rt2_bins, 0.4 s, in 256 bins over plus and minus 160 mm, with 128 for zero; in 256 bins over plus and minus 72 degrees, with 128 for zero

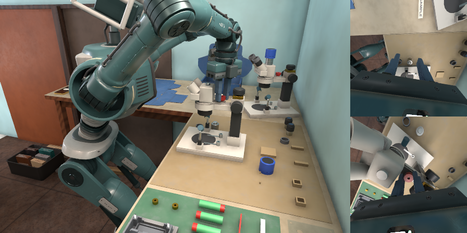R 403 -67 193, -1 1 -100, 80 60 0, 23. L 417 165 191, 0 0 -100, 88 -47 0, 46. Base. Camera 325 -852 472, -9 91 -41, 100 10 -1

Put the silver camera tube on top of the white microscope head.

0 128 128 128 128 128 128 168 128 128 128 128 128 128 149 128 128 128
